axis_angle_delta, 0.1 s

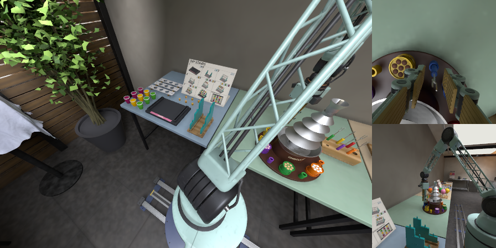R -227 -650 886, 0 -1 -100, -71 -70 0, 36. Base. Camera 21 141 1443, 35 -59 -73, -86 -51 0

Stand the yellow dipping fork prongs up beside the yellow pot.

position: -0.4 0.3 5.1; rotation: 0.00 0.00 1.00 3.0
